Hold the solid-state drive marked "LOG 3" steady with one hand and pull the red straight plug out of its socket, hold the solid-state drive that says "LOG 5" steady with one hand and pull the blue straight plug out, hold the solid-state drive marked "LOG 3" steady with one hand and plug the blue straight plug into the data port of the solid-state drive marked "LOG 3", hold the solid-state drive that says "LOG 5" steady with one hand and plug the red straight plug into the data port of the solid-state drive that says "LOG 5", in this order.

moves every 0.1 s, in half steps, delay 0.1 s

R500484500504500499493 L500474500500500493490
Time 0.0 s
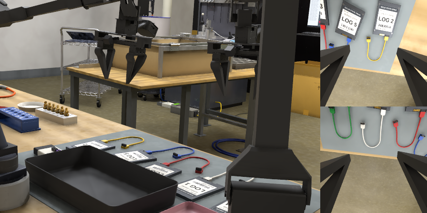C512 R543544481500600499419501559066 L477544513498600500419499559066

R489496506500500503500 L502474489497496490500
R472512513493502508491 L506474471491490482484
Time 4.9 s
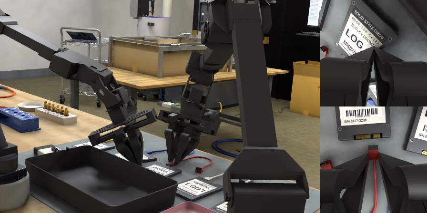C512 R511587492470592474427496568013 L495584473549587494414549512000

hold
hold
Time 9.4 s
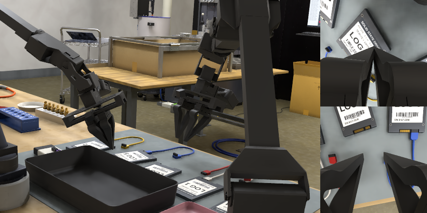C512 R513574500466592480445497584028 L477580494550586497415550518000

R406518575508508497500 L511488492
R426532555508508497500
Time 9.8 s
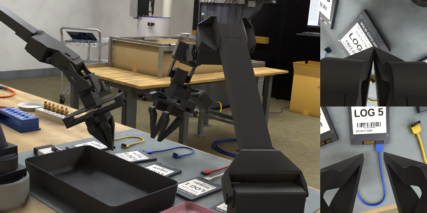C512 R499579510467593483449497586028 L477580494550587497415550519000

R487514512
R493502508504502499500
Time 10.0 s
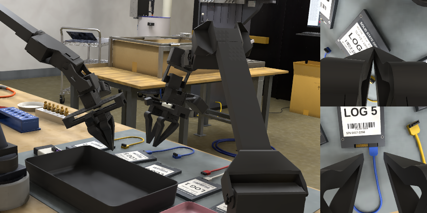C512 R497582511467593484450497586028 L477580494550587498415549518000

hold
hold
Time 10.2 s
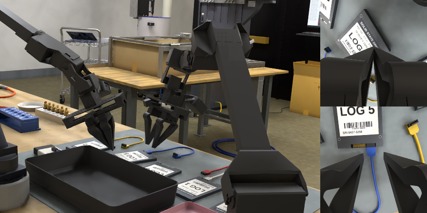C512 R497582511468593485450496587028 L477580494550587498415550518000

R498482501506500501500 L512492493
R500476500507500502500 L514498492
R495498496502500503500 L509508496500500497500
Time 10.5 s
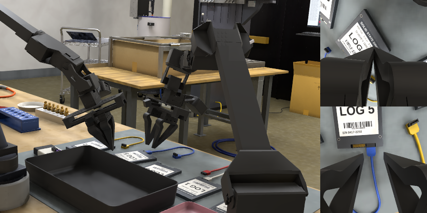C512 R497583511468593485450497587028 L477580494550587498415550518000

R489518496500498503500 L503514500500502500500
R489520498 L496522501500502503500
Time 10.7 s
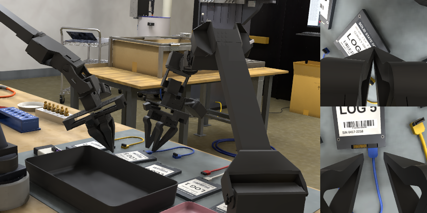C512 R497585510468593484450497587028 L478582494550587498415549518000

R489520498500498503500 L488530501502502506500
L476546505503500510500
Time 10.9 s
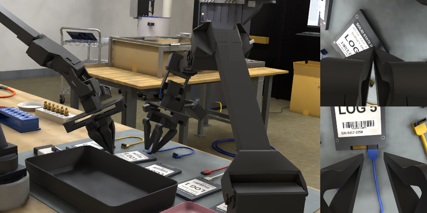C512 R496586510467593484450497587028 L478583493549587498415549519000

L465560506505498516500
L463564507504498519500
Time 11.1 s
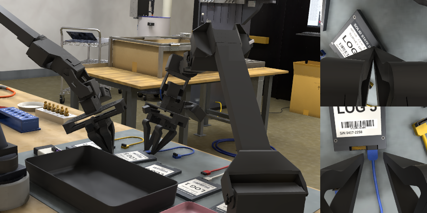C512 R496586510467593484450497586027 L477584493549587497415549519000

L463564507
hold
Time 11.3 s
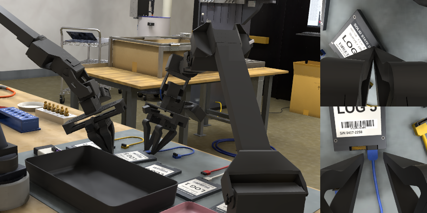C512 R496586510467593484450497586027 L477584493549587498415549518000

hold
R497496502503500500492
R500482507504500499473
R500478507
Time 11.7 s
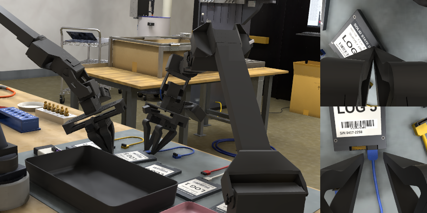C512 R496586510467593484450497586027 L477584493549587498415549518000

hold
hold
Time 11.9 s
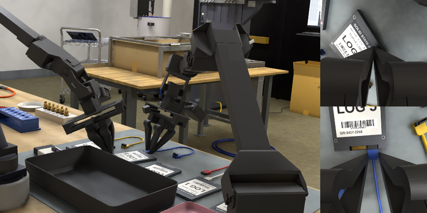C512 R496586510467593484450497587013 L477584493549587498415549518000

R503480508
R520488513504502499500
R538496517505504496500
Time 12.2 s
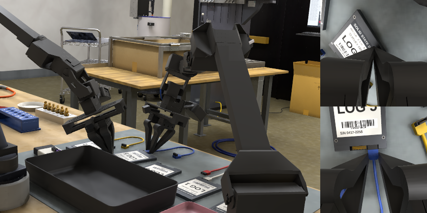C512 R496586510467593484450497587013 L477584493549587498415549518000

R554496522505506494500
R566496526506508491500
R573496528
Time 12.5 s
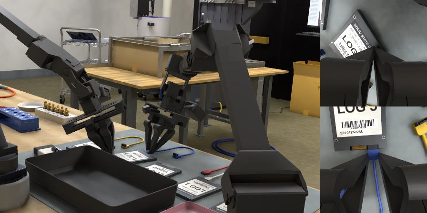C512 R496586510467593484450497586013 L477584493549587498415549518000

R579496529
R576496526506510491500
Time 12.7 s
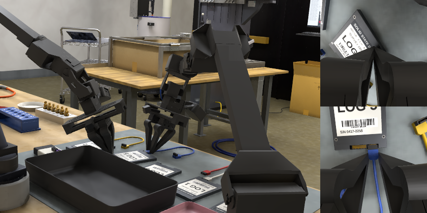C512 R497586511468593484450497586013 L477584493549587498415549518000

R544496515
R516496508503502498500
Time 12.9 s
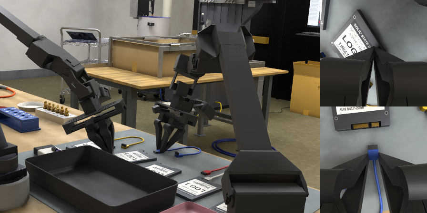C512 R504586513470594486453497588013 L477584493549587498415549518000

hold
hold
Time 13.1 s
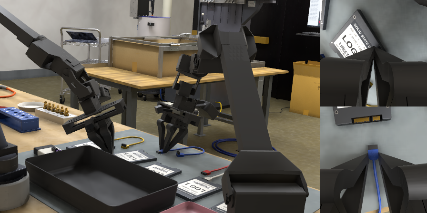C512 R505586513470594487453497588013 L477584493549587498415549518000

hold
R505446504507500500500 L480518503503500508500
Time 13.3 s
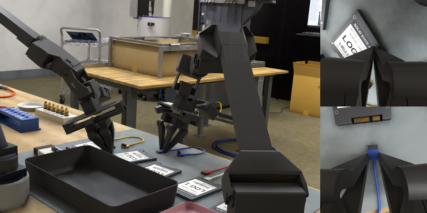C512 R505586513470594487453497588013 L477584493549587498415549518000

R497400500510498500500 L496476498500500497500
R490358493511492502500 L503444498498500491500
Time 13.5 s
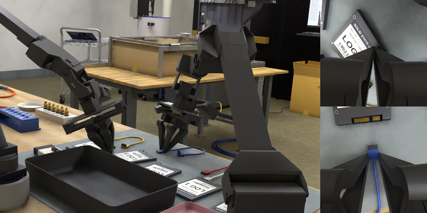C512 R505586513470594487453497588013 L477584493549587498415549518000

R481322492514484502500 L509420498498500487500
R475306493515478504500 L514406495
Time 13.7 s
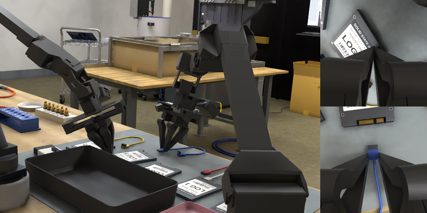C512 R505583512470594484452499588013 L477584493549587498414549518000

R474308489515476504500 L517408490495500486500
R483312478514476505500 L523438478494500492500
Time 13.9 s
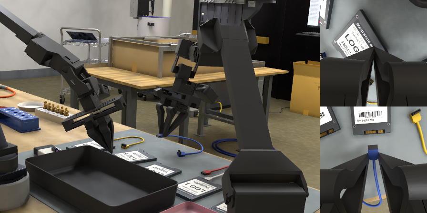C512 R504573511471594484448498585013 L477581494550587498415549517000

R494322462514476505500 L530466463495500496500
R518356437512476503500 L539478451496500498500
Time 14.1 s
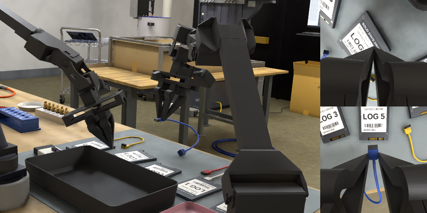C512 R502563509471594482442498582013 L478579493550587498415549517000

R538400417511478502500 L544488445496500501500
R547460415511478502500 L545490444
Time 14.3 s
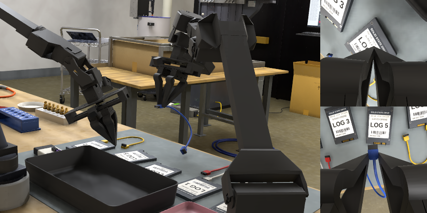C512 R503555506472594480437498578013 L480577490550586497415550516000

R546516431510482503500 L545486444496498498500
R535564457508484501500 L547486445
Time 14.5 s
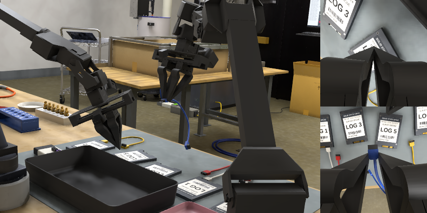C512 R506552499473594479432497573013 L483577486549587496414549516000

R523590478508490501500 L549488446496498495500
R513604490506494501500 L551488447496500495500
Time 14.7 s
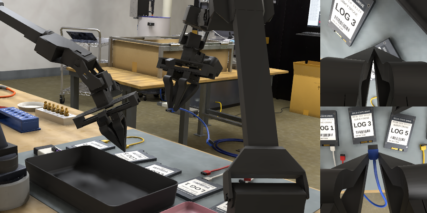C512 R509558495473594477429496570013 L486577483549587496414549514000

R506608498500498500500 L552490449
R503610500 L544492455495500496500
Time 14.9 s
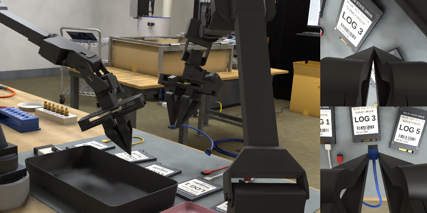C512 R510567494474594477427496568013 L489578479549587495414549514000

R500604500 L536496461
R494560499507500500500 L526498471495498496500
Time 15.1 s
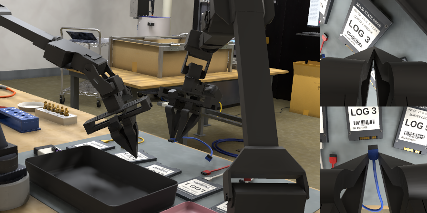C512 R510575494474594477427496568013 L493578476549587495414550514000

R488514501517498500500 L520496480494498495500
R486486501518498501500 L515492486
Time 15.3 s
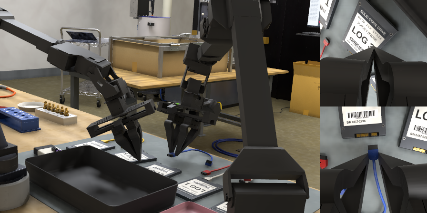C512 R510583494474594476427497568013 L494580474549587494414549513000

hold
L512482493
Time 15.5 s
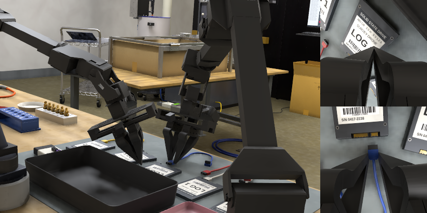C512 R509587493474594478427496568013 L495581473549587494414549512000

R494458509513500500500
R496458511
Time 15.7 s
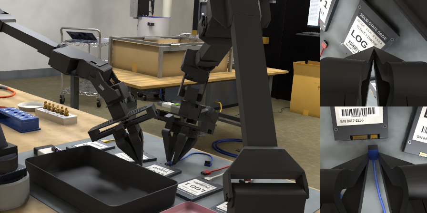C512 R509586493474594479426495568013 L495581473549587493414550512000

hold
L511480494
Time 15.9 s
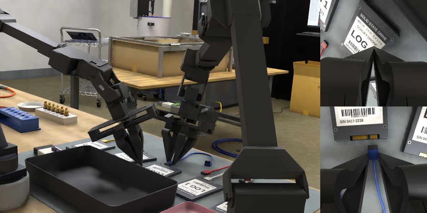C512 R509587493474594480426495567013 L495581473549587493414550512000

R494458509511502502500 L513484488498502497500
R492460509 L516488481
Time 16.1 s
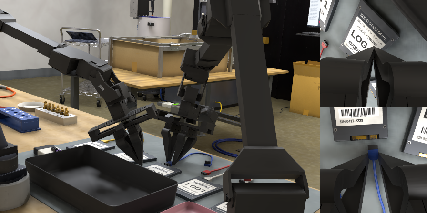C512 R509587493474595480426495567013 L495581473549587493414550512000

L517494482495500496500
R492462506 L513500490
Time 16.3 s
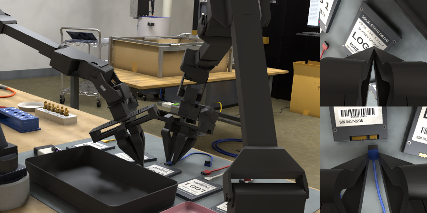C512 R509587493474595480427494568013 L496582472549587493414550512000

R492462506510502503500 L502516496496500501500
R492462503 L490534500499500506500
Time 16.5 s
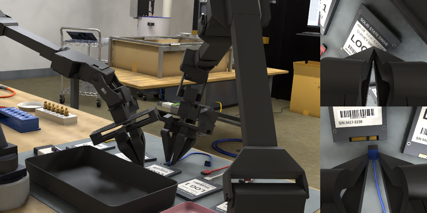C512 R509587492474595480427494568013 L496583471549587492414549511000

R492462503507502502500 L476560508502500513500
R494462502 L465584513505500521500
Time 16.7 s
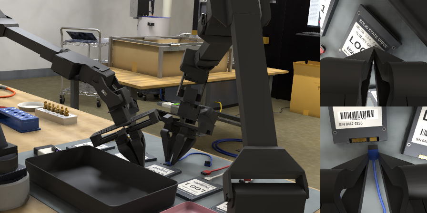C512 R508587492474594480427494568013 L496584471549587492414549511000

R494462502506500501500 L461588514
L462590516
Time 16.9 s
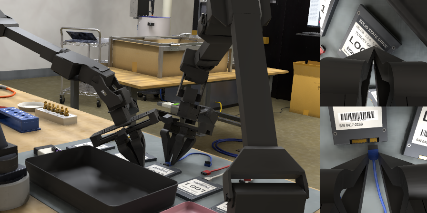C512 R508587492474594480427494569013 L496584471549587491414549511000

L462590516507498522500
hold
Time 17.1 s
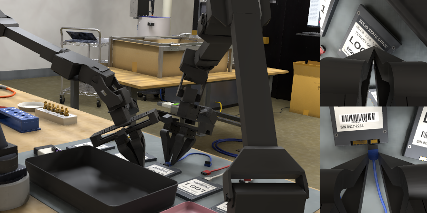C512 R508587491474594479427495568013 L496584471549587491414550511000

hold
R488470507508500504500
R482474506506498505500
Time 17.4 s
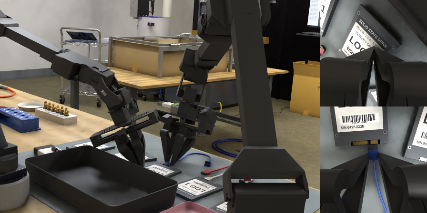C512 R508587491474594479427495568013 L496584471549587491414550511000

R480476507
R482476506
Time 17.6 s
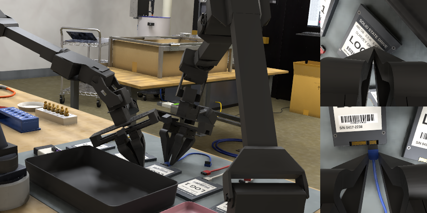C512 R508587491473594479427495568013 L496584471549587491414550511000

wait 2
R478490491498498504500 L465590526508498521500
R473500477492498506500 L470588537511496522500
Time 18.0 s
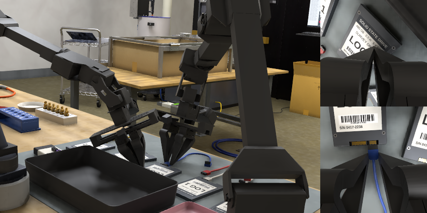C512 R508587491473594479427494568013 L496584471549587491414550511000

R458502467489496508500 L475586551512496519500
R445502459484494509500 L482582563512494519500
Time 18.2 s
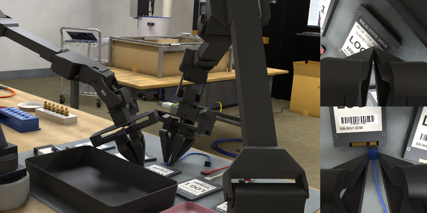C512 R507587491473594479427494568013 L496584471549587491414550511000

R441502457484492509500 L484582566512492519500
R439502458
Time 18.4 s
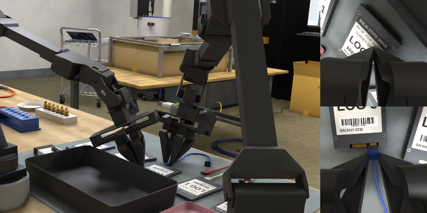C512 R507587490472593478428494569013 L496584471549587491414550511000

hold
hold
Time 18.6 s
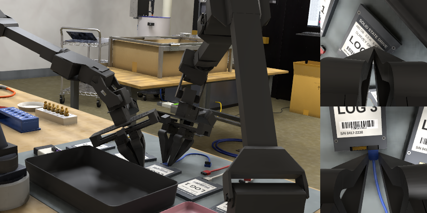C512 R506587490472593477428495569013 L496584471549587491414550511000

R465500476491494504500 L476586548510494520500
R483498488496496501500 L468588531508498521500
R500488500502498499500 L464588522
R512480509508500497500 L462590516509500523500
R514478509 L461590514
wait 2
R509476508507500500508
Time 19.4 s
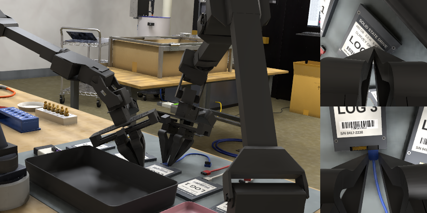C512 R507587490472593477428495569013 L496584471549587491414550512000

R505476506506500501515
R503476508
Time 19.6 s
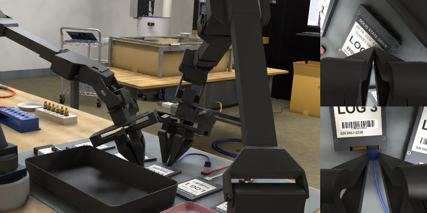C512 R507587490472593477428495569013 L496584471549587491414550512000

hold
hold
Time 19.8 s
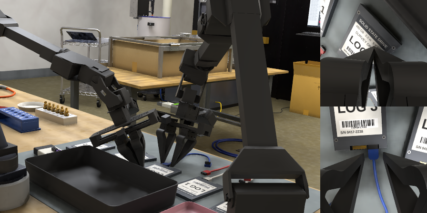C512 R507587490472593478428495569028 L496584471549587491414550512000

R502470509 L464582512507498522500
R505444514508502501500 L479544508504498512500
R513412518510504500500 L496498501501500502500
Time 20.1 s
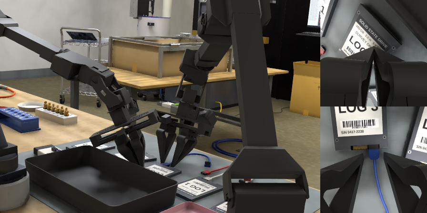C512 R507587490472593477428495569028 L496584471549587491414550512000

R529384519513508500500 L506454498498500494500
R547366513514510499500 L509418496496500488500
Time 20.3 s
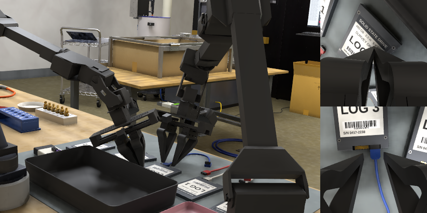C512 R507585490472593476428496569028 L496584471549587491414550512000

R575382494513512500500 L500406507499500488500
R597412476510512500500 L488400521502502489500
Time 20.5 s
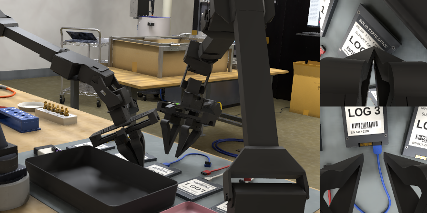C512 R510579490472593477429496571028 L496584471549587492414549512000

R611446462507512500500 L469406548503502488500
R611476458507512500500 L452420573503502488500
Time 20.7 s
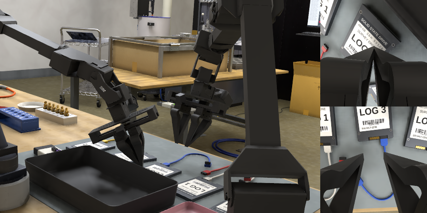C512 R516573489471593479432495573028 L495581472549587492414550512000

R587498466509512498500 L441434591503502488500
R557518475509512498500 L438442598502502486500
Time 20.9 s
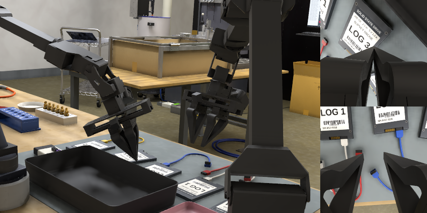C512 R525573485470593479434496575028 L491579476549587493414549514000

R525534484504510499500 L441450591503502488500
R506542488500508500500 L450458577503502488500
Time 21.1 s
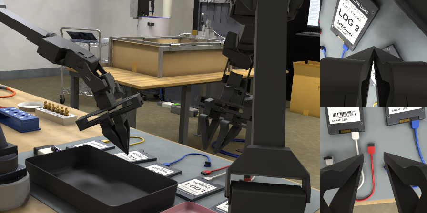C512 R531576483470593480436496577028 L485578483549587495415549516000

R497532492498506501500 L468466554503502488500
R496522495 L484470532503502488500
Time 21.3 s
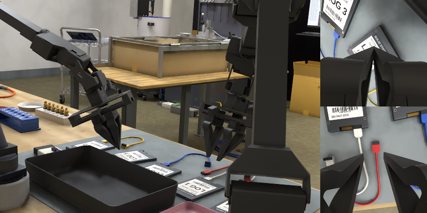C512 R532580482470593481438496578028 L480578490550587496415550517000

L498468517
hold
